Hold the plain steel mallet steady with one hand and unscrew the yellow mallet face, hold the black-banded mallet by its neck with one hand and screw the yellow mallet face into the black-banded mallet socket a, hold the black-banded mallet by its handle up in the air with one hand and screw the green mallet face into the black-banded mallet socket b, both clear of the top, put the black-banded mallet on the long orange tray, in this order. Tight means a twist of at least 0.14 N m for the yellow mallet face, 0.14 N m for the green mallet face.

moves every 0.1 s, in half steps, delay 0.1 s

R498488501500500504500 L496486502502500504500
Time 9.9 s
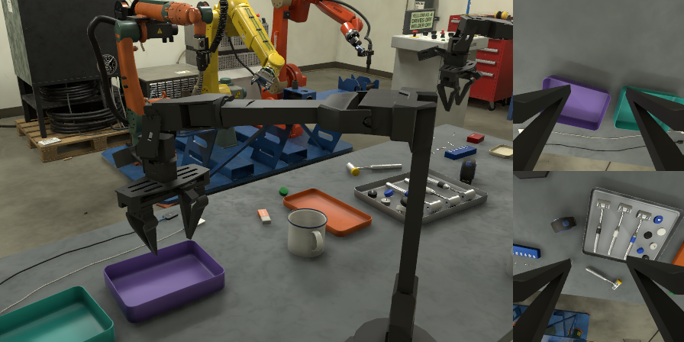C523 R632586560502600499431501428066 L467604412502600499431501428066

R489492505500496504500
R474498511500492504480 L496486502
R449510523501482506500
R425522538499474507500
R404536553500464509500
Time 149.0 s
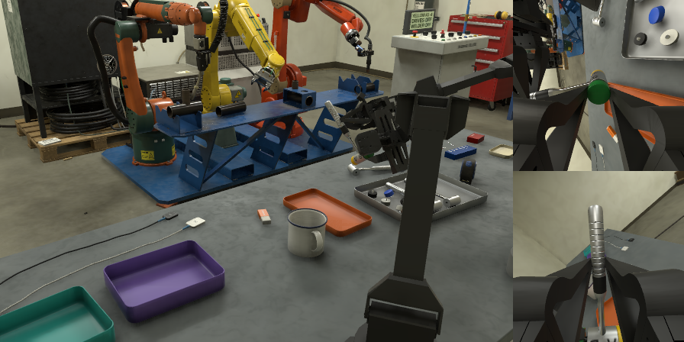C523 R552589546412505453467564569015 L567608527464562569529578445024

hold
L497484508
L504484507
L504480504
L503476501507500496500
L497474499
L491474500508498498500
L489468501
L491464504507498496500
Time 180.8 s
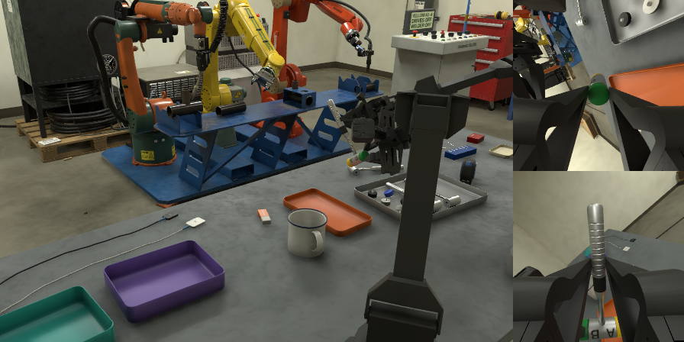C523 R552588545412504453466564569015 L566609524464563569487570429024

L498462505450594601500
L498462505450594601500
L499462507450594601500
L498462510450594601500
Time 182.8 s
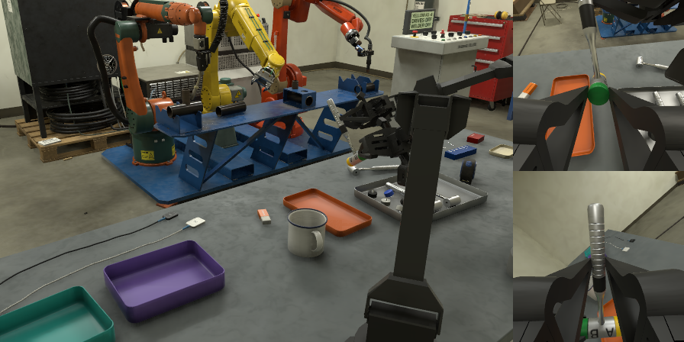C523 R552588546412504453467565569015 L565608524460561568591516539024

L499462503453592598513
L499462503468566570500
hold
L496462500
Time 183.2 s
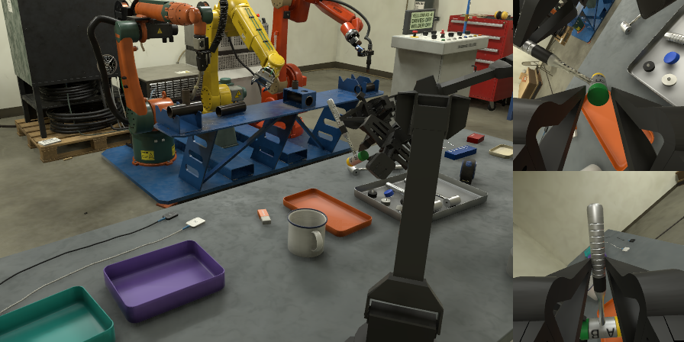C523 R552588546412504453466564569015 L565608525462561570572567481034

L496462500509498496500
L496462500524472468500
L495462498543442434500
L495462498556420411500
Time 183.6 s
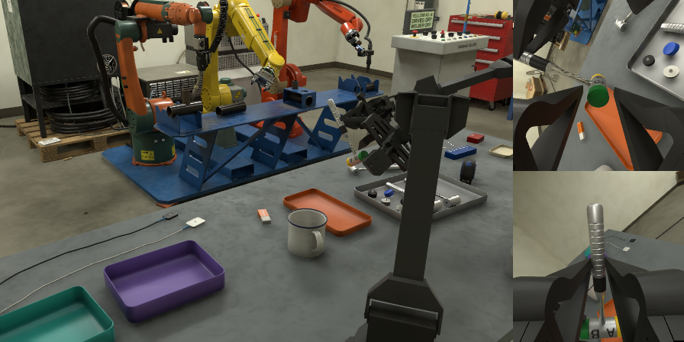C523 R552588546412504453466564569015 L566608525462561570571567479037

L496462500562412401500
L498462501564410401500
L501462502563410399500
L502462504563410399500
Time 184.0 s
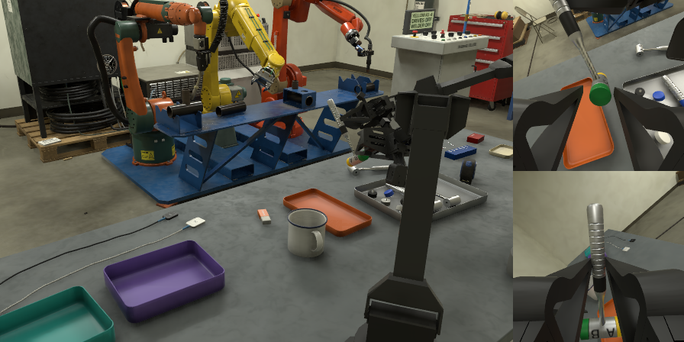C523 R552588546412504453466564569015 L564608524460561569591520535037

L505462506563410399500
L508464507563410399500
L507468505563408399500
L507472505562408397500
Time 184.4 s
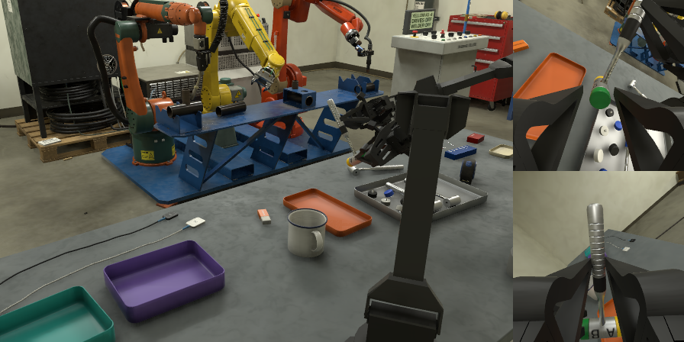C523 R552588546412504453466564569015 L564607524459562567554457573037

L507474505562410397500
L508476507562410397500
L506476508562410397500
L504474509562408397500
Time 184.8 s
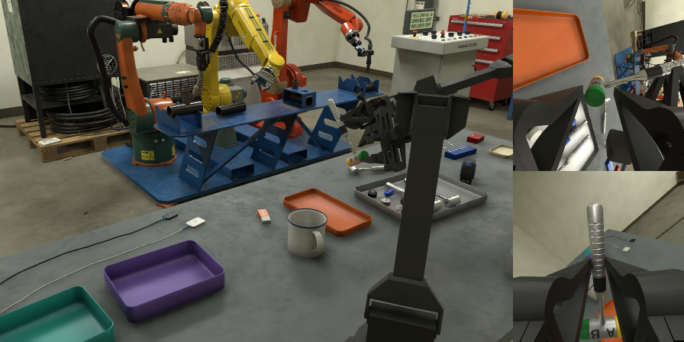C523 R552588546412504453466564569015 L564607524460564566479424561037

L502474508562408397500
L500472509562408397500
L498470510563408399500
L497470508563408399500
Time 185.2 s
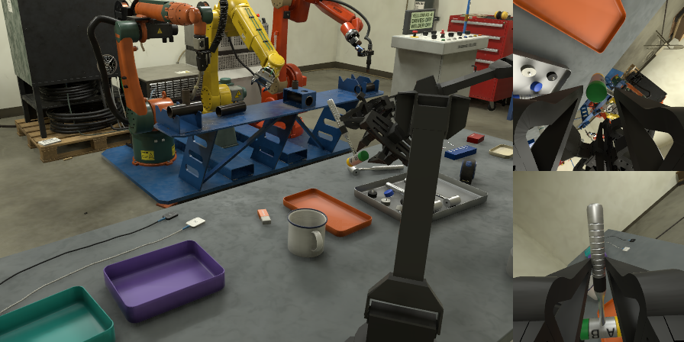C523 R552588546412504453466564569015 L565608524462565565418444508037

L497470508564408396500
L496470506564408396500
L495470503562408397500
L494468501561408400500
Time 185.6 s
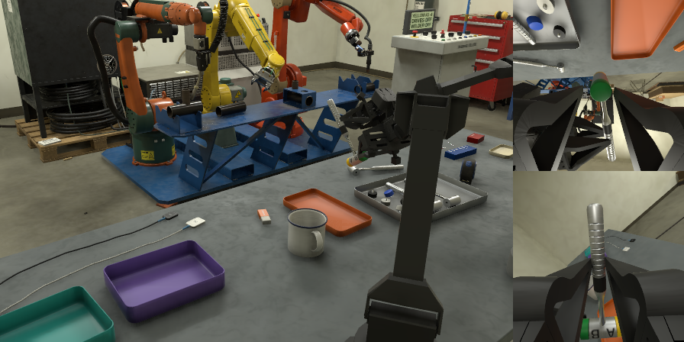C523 R552588546412504453466564569015 L566608525464565567410495456037

L494466501560414405500
L494464501546438432500
L496462500
hold
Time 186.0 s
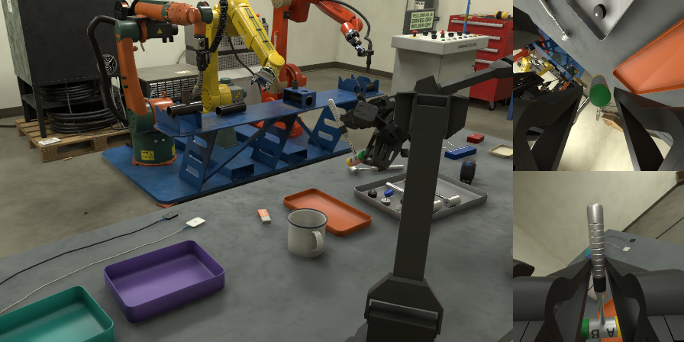C523 R552588545412504453466564569015 L566609525465564568462557427037

hold
L492460497510498497500
L489458496510498497463
L487458497
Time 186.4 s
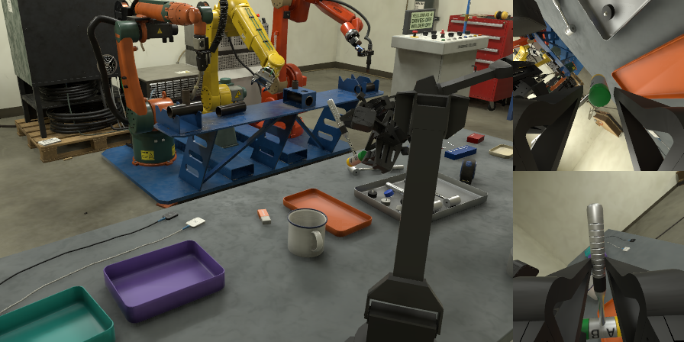C523 R552588545412504453466564569015 L565609525464564568469561427037

hold
hold
L491460500506504504500
L491462500489530532500
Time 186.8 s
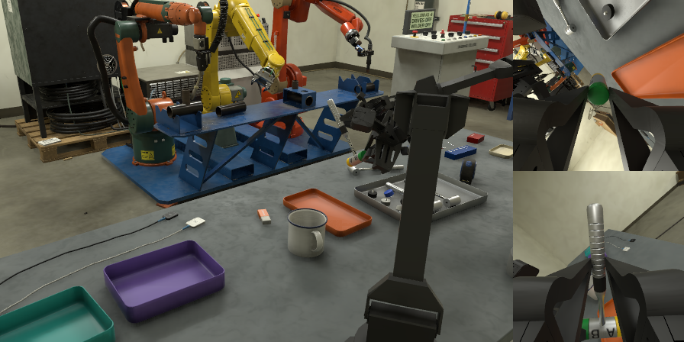C523 R552588545412504453466564569015 L565609524464564569469561427023

L494464501470560564500
L496466502456582590500
L496464502451590599500
L497464504450594601500
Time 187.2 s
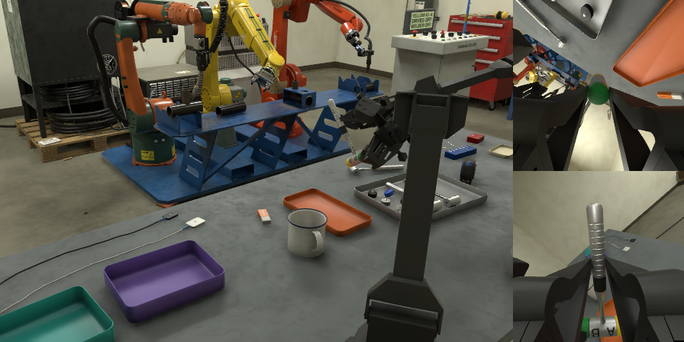C523 R552588545412504453466564569015 L565609524464564568435535433023

L498464505449596604500
L499464507449596604500
L500464509449594604500
L503464510449596604500
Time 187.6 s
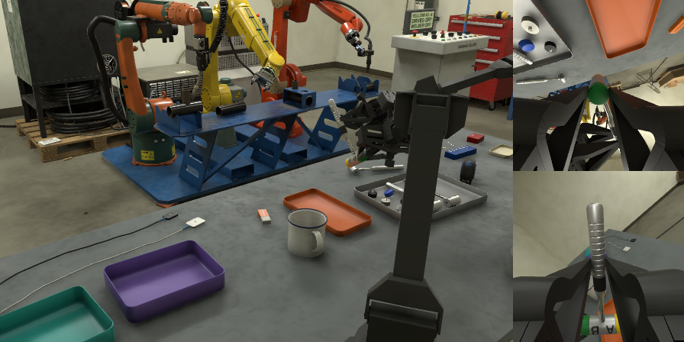C523 R552588545412504453466564569015 L564609523463565566407477471023

L503466510449596604500
L502466513448596605500
L502468513448596607500
L502468513448596607500
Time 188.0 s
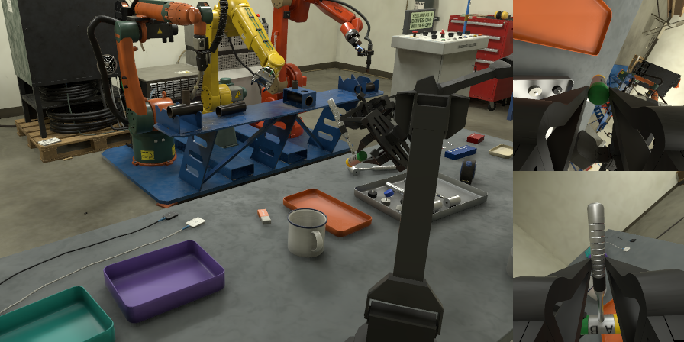C523 R552588545412504453466565568015 L564608523461565565447426542023

L501468511449598604500
L501468511448598605500
L500470509452592600500
L499470507467566573500
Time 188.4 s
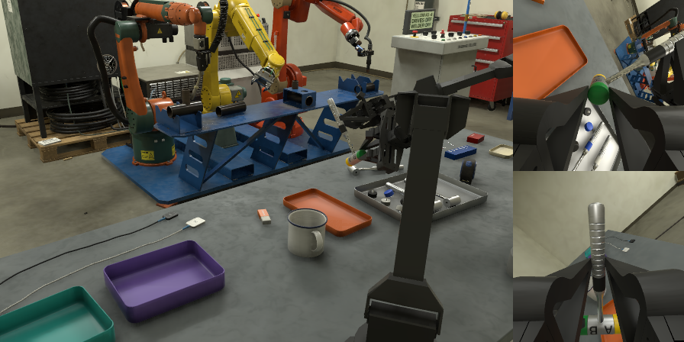C523 R552588546412504453467565568015 L564608524459563566526439575023

L501470506485538541500
hold
hold
L500470504495524525500
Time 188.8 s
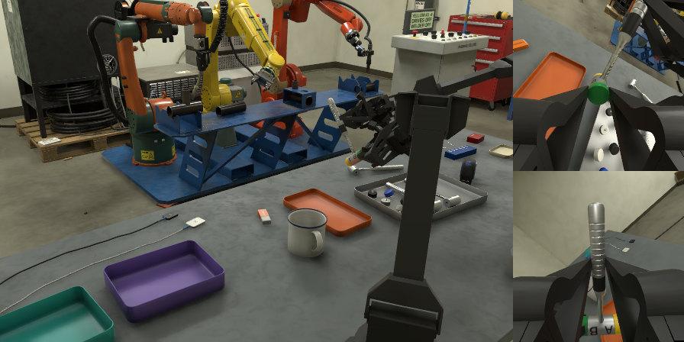C523 R552587546412504453467565568015 L564608524459562567562465570023

L501470506484540544500
L501470506483540542500
L500468504
hold
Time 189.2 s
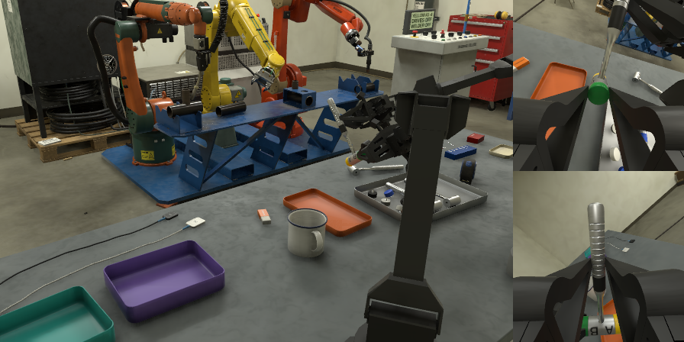C523 R552588546412504453467565568015 L564608524459562567577483562023

hold
L500468504494524523500
L500468504483542542500
L500468504485540541500
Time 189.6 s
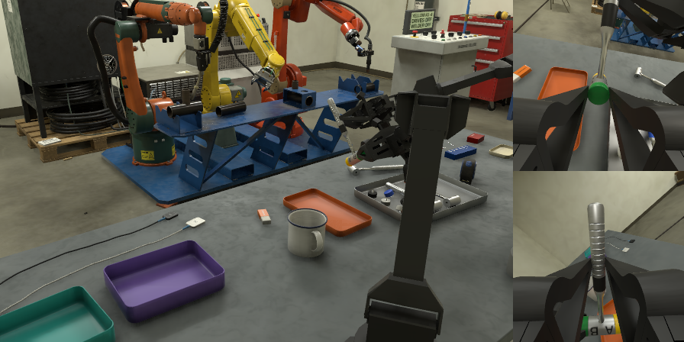C523 R552588546412504453467565568015 L564608524459562568581490558023

hold
hold
L504464503504506504500
hold
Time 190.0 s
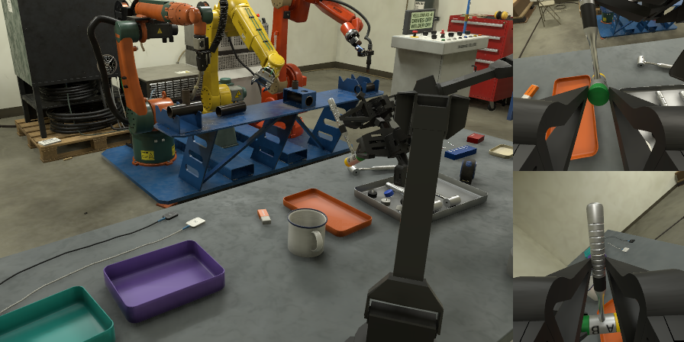C523 R552588546412504453467565569015 L564608525460561568589509544024

hold
L505464502501512511500
L505464502496522522500
L505464502490530530500
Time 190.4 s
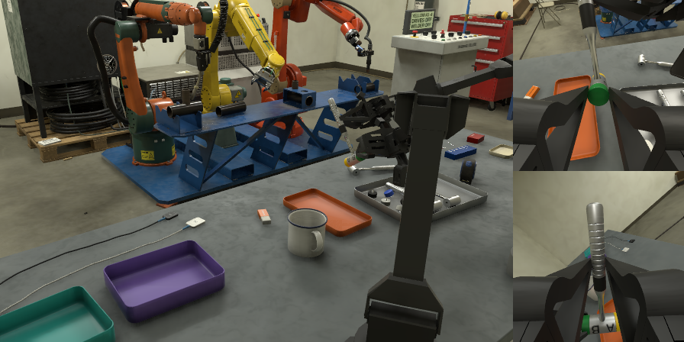C523 R552588546412504453467565569015 L564608524460561568590512542024

L505464502489532532500
L505464502494526523500
hold
hold
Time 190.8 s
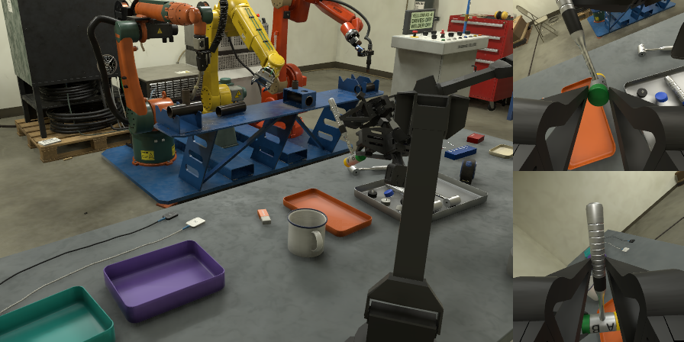C523 R552588546412504453467564569015 L563609525460561568592529528024

hold
hold
L510462502507504501523
hold
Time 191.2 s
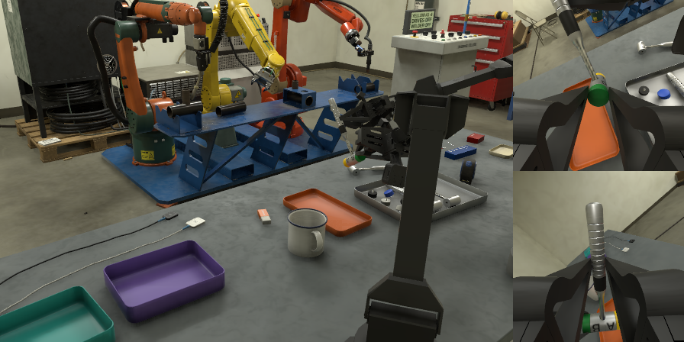C523 R552588546412504453466564569015 L563609525460561568591531525023

hold
hold
hold
hold
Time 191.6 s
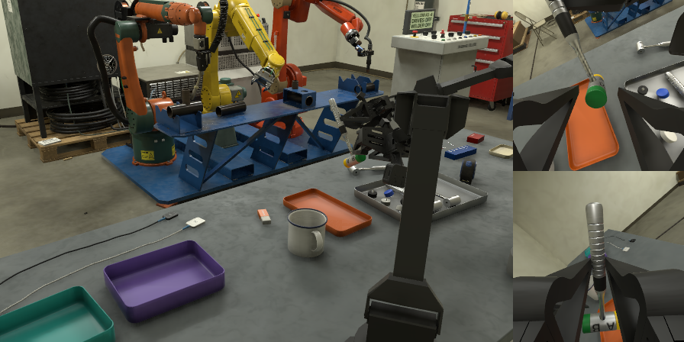C523 R552588545412504453466564569015 L564609525460561568592532525046

L504462500
L509458496
R503454492 L513452487
R504444489502498513500 L520438470508502498500
R505430484505494520500 L524426454508498494500
R511410472513488529500 L517430440504486482500
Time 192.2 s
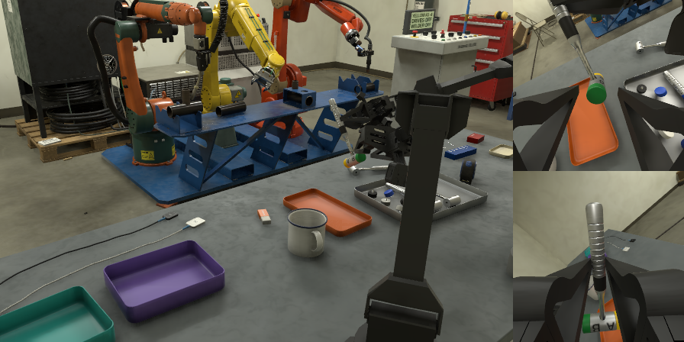C523 R552588545412504453466564569015 L565607523460561568591532524046

R518386460522482543500 L502442432501472466500
R531364446529474557500 L481466436498452443500
R541346435537468569500 L464484442496436421500
R553336431538466575500 L457498450493424407500
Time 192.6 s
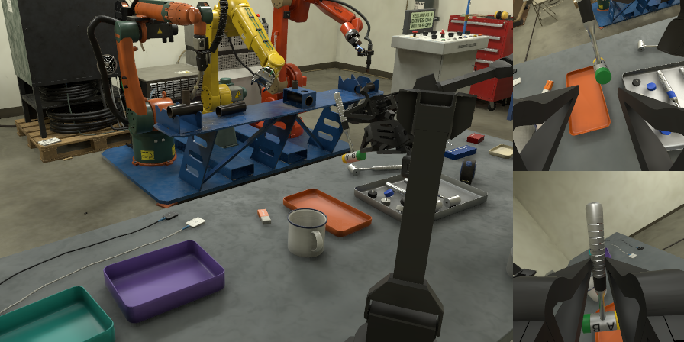C523 R554582541417497445451548572015 L566603512462570560591516538046

R557336435536468576500 L456498457493416398500
R555356445528474564500 L470486468496414394500
R547378456519480551500 L485472474498414394500
R537400470512488537500 L496454484500414393500
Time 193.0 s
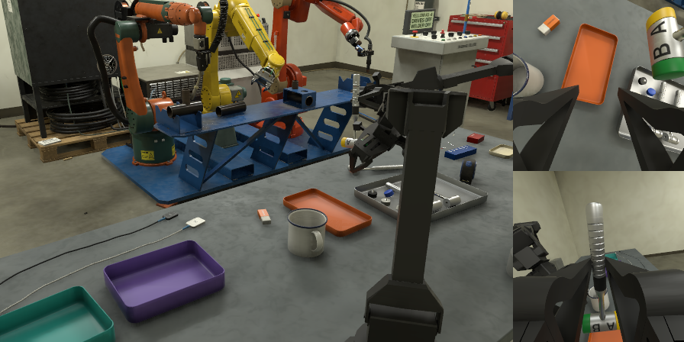C523 R559569533430485431429516569015 L560609505482590540562479576046

L504438494502416392500
R522420487 L504416504502418389500
L502396513504420388500
L494374523506422387500
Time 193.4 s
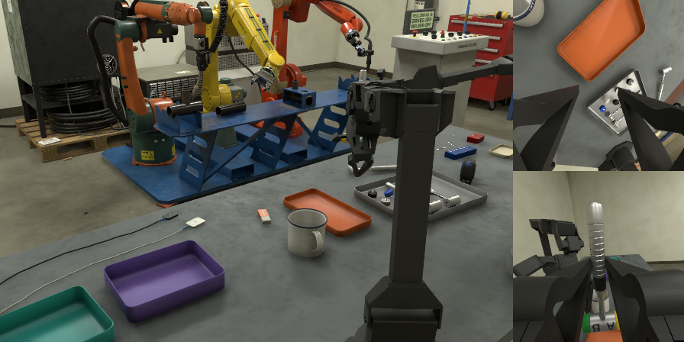C523 R561567531433483428426510567015 L560606502519592534502465593046

L484356530510424385500
L471338537512428386500
L460330540515434392500
L462350548516444407500
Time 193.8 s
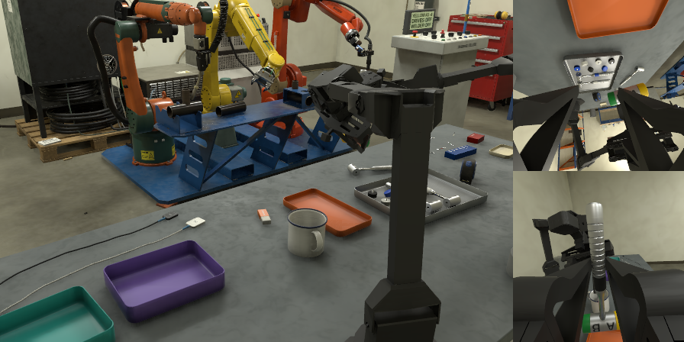C523 R561567531433483428426510567015 L558594506549574546451479585046

L476382555516456425500
L507424559514472448500
L532462560511486468500
L541484551
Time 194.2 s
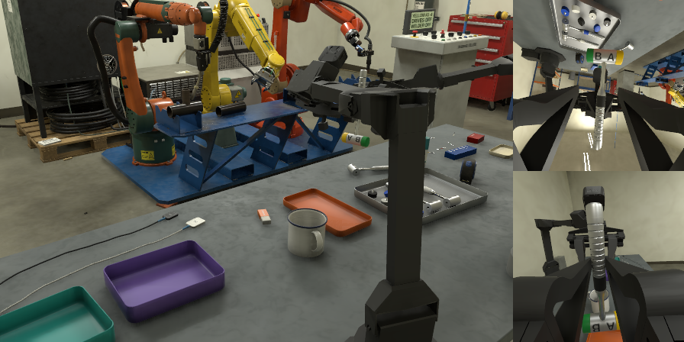C523 R561567531433483428426509567015 L553578515561544566425506566046

L542486539
L529482526
hold
hold
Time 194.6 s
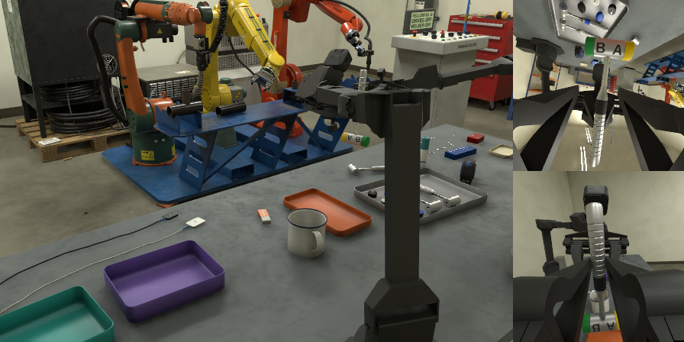C523 R561567531433483428426509567015 L559579520563541566425508566046

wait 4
L504476504509498500500
L504482504513496500500
L507504510518494500500
L511524512520494499500
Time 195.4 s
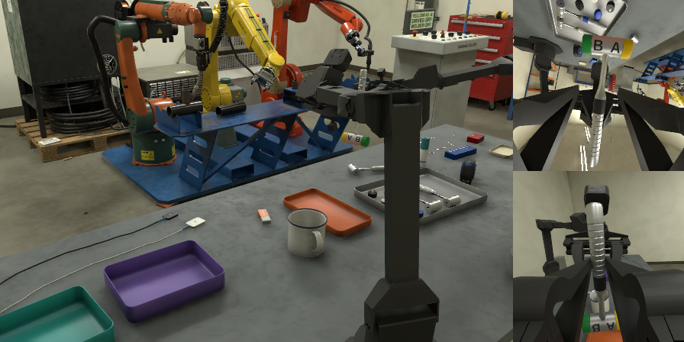C523 R561567531433483428426509567015 L558579521562540568424507565046

L515520521518494500500
L519512529515496499500
L519504529
L518496522
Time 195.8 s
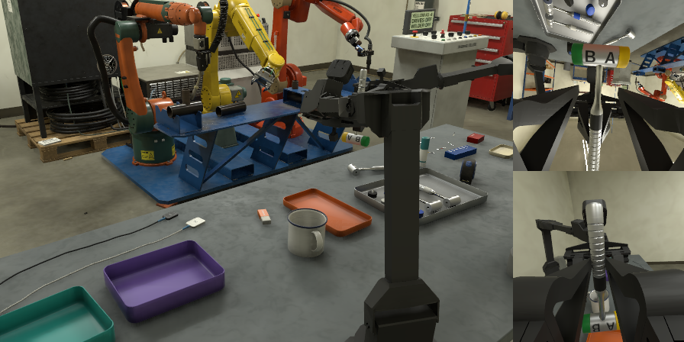C523 R561567531433483428426509567015 L559584523559535572422501563046

L512486514505500497500
L507478510
hold
hold
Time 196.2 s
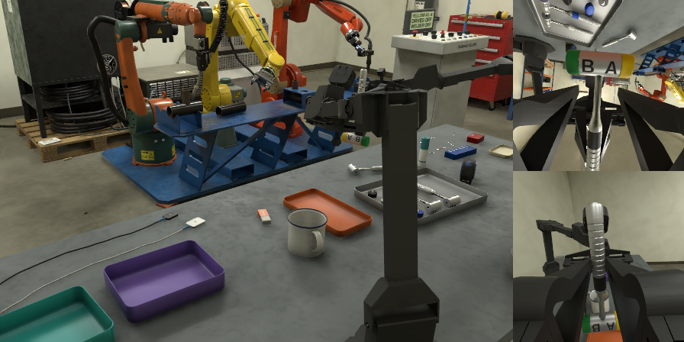C523 R561567531433483428426509567015 L561587526559534573422502563046

L504472504507500501460
L504472504507500501460
L504472504507500501460
L504472504507500501464
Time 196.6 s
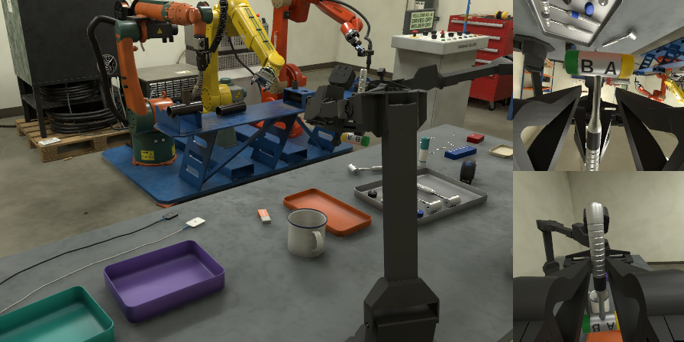C523 R561566531433483428426509567015 L561587526559534573422502562036

hold
hold
hold
L502472504506500499500
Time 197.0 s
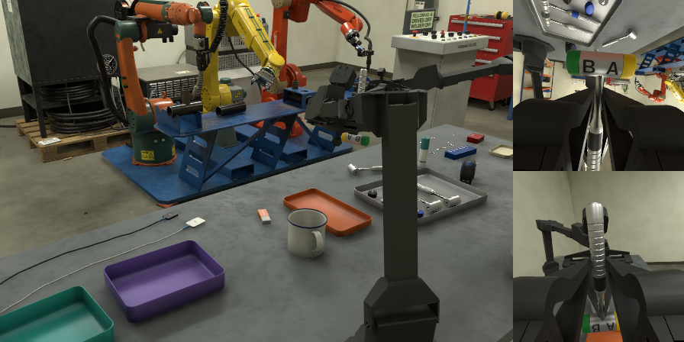C523 R561566531433483428426509567015 L561587526559534573422502562007

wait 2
R517438489 L502464504
R515448490499496516531 L501456502
L501454502
R513452491500498513500
L502454504
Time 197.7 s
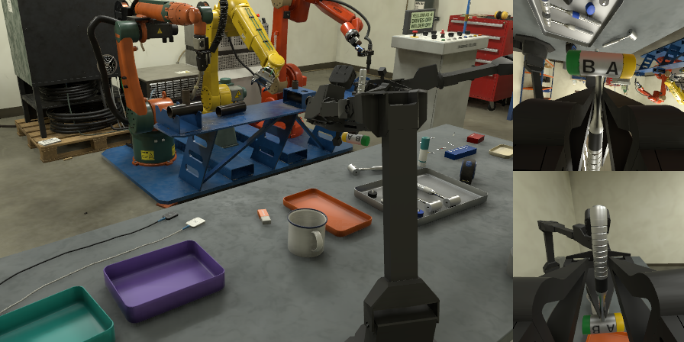C523 R562566531434482427425508566028 L561587526559535572422503562007

hold
hold
R510458493
R513462495
R519468502500500509500
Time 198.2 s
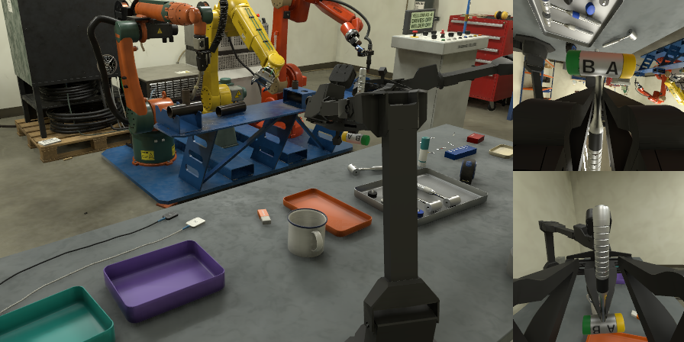C523 R562565531434481427425507566046 L561587526559535572422503562007

R530474514
R545476531 L502458504510500502500
R561472554502500508500 L505462506510504506500
R569470570 L511470508512508514500
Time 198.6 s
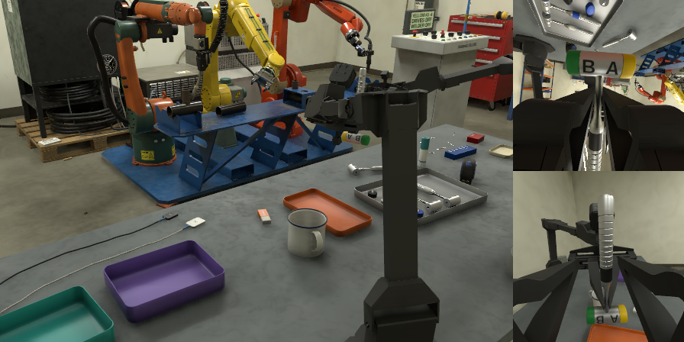C523 R565568532435482427425507565046 L561587526559535572422503563007

R565470566 L514484511513516527500
R554470549 L518502509514526538500
R539468525 L519518506516534550500
L516528505516538559500
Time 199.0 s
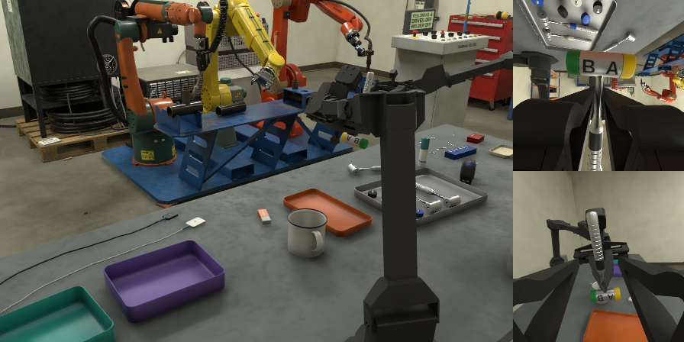C523 R572569542434482427425507566046 L563590527560542568429490569007

L512534505517542565500
L509538504515544566500
L503538505515546566500
L494538505514544567500
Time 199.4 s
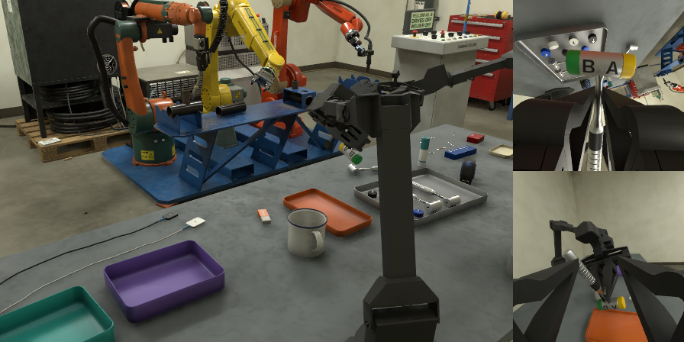C523 R574570542434482427425507566046 L564600527557559557454466582007

L486534507514546567500
L479532508514546567500
L474530511511548566500
L469528513510546564500
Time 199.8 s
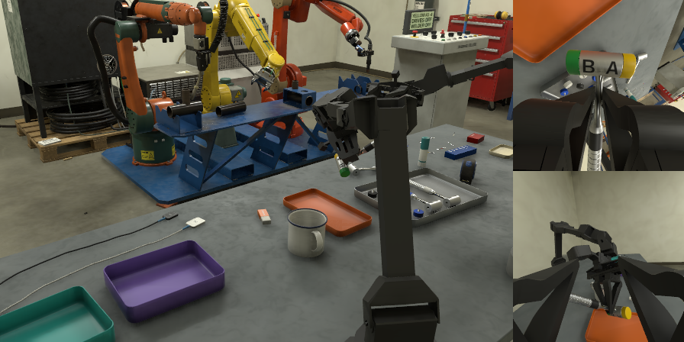C523 R574570542434482427425507566046 L562610526547574547486453587007

L464526514508546565500
L459522516506548566500
L453516517505548567500
L447512520504548565500
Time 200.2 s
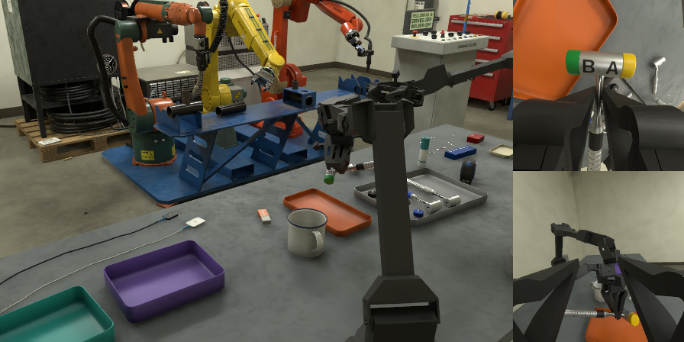C523 R574570542434482427425507566046 L555620527527589536531456585007

L444506522502546566500
L440500523499546565500
L441494525498542564500
L447488524499538556500
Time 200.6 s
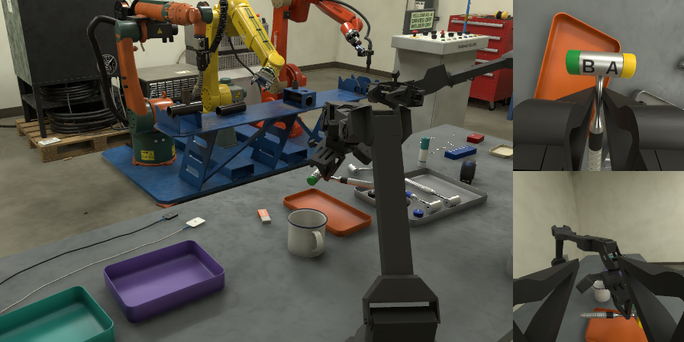C523 R574570542434482427425507566046 L547626528506595530560473575007

L458480523500530545500
L471474522503522532500
L482468518504514521500
hold
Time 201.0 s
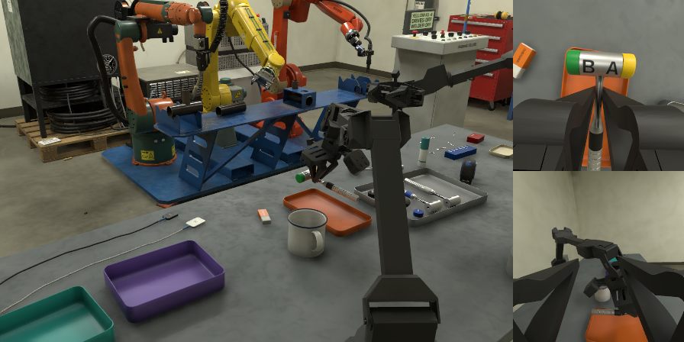C523 R574570542434482427425507566046 L539629530485595526578495563007

hold
hold
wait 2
L505468513510502502500
hold
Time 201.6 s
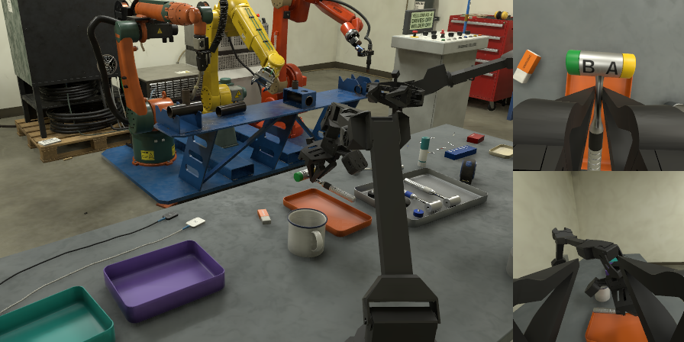C523 R574570542434482427425507566046 L538629530483595525579498562007

hold
hold
L504478512507504501500
L505492513
L505520511503506501500
